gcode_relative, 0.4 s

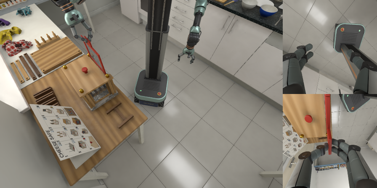R 468 -336 1235, 19 36 -91, -79 61 7, 1, tips 0 -10 145, 12 9 146, -12 9 146. L 115 289 829, 0 0 -100, 1 -100 0, 90, tips 0 54 145, 12 -53 147, -12 -53 147. Base. Camera 1047 103 1734, -50 -12 -86, -20 98 -2

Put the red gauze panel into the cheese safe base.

T1 G91 G1 X-0.1 Y0.2 Z-9.6 A0.0 B0.0 C0.0 S0.0
T2 G91 G1 X0.0 Y0.0 Z0.0 A0.0 B0.0 C0.0 S90.1
